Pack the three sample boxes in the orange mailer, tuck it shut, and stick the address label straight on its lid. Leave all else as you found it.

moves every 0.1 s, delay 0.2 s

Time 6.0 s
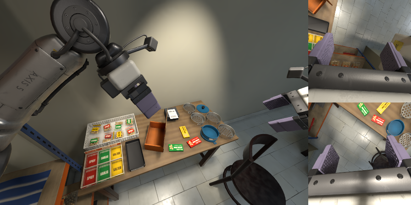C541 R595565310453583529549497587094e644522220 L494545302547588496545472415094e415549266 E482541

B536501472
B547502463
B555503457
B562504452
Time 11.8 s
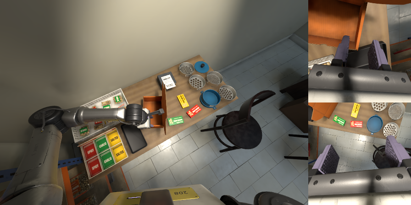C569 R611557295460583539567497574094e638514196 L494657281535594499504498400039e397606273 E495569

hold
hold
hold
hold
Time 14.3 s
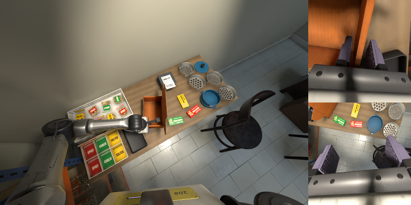C569 R611557295460583539567497574094e638514196 L491685279534594501504500400027e398620263 E495569

hold
L500500500500500500497
hold
L500500500500500500497
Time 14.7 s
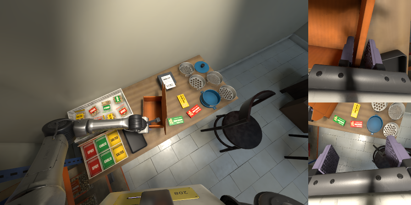C569 R611557295460583539567497574094e638514196 L491685279534594501504500400021e398620263 E495569

hold
L500500500500500500497
hold
L500500500500500500497
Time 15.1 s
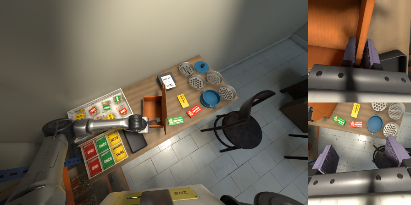C569 R611557295460583539567497574094e638514196 L491685279534594501504500400015e398620263 E495569

hold
L500500500500500500497
hold
L500500500500500500497
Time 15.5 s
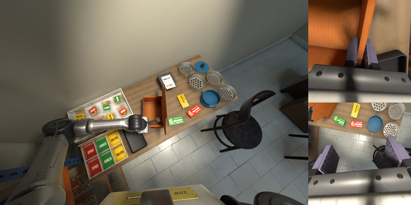C569 R611557295460583539567497574094e638514196 L491685279534594501504500400010e398620263 E495569

hold
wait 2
L500485500
L500469501e493485508
L500458502500499499500e493481511
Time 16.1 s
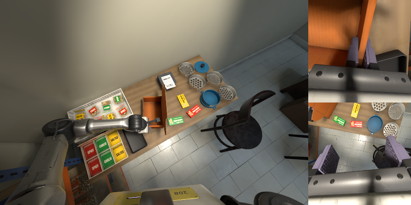C569 R611557295460583539567497574094e638514196 L491685279534594501504500400009e398620263 E495569

L502459502500497500500e495484510
L508471502500491500500e503495506
L515486503500485500500e512506503
L519496504500481500500e517513502
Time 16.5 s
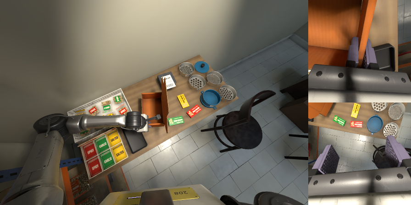C569 R611557295460583539567497574094e638514196 L492669280534594502507500400009e396613267 E495569

L519499505500480500500
L518500505501481500500
L518500505501481499500
L519500505501481499500
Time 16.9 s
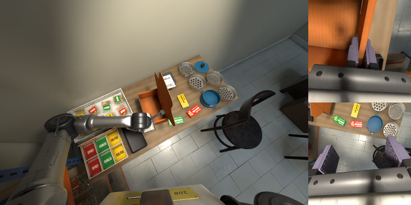C569 R611557295460583539567497574094e638514196 L499667282532594511534499406009e402617268 E495569

L518500505500481500500
L517500506500481500500
L517500507500481500500
L515500510501481500500
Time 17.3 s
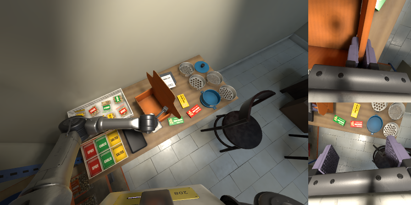C569 R611557295460583539567497574094e638514196 L506667284528594519558499418009e411624268 E495569

L514500513501481500500
L513499516501481500500
L513499516500481500500
L513499516500480500500
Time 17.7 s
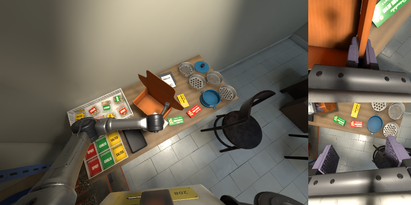C569 R611557295460583539567497574094e638514196 L512667288522594526578499438009e420629267 E495569

L512500516500481501500
L512500516501481501500e524501504
L512500516501481500500e523496508
L512499516501481500500e521491512
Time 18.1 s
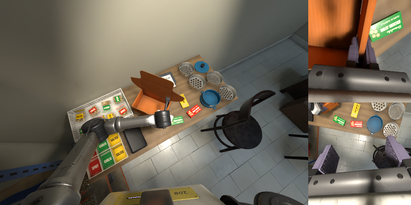C569 R611557295460583539567497574094e638514196 L518667295513594531592499462009e430632267 E495569

L510499517500481500500e520488513
L507499518500481500500e518487514
L504500520500481500500e516486513
L502500520500481501500e515485513
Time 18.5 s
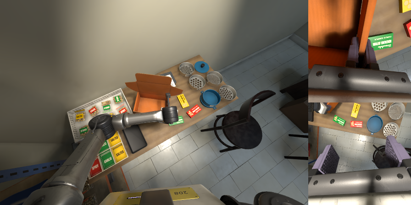C569 R611557295460583539567497574094e638514196 L522667302504594533599499489009e439629271 E495569

L501499521501481501500e514484513
L501499521501481500500e514485512
L501499521500481500500e514484512
L501499521500481500500e516484511
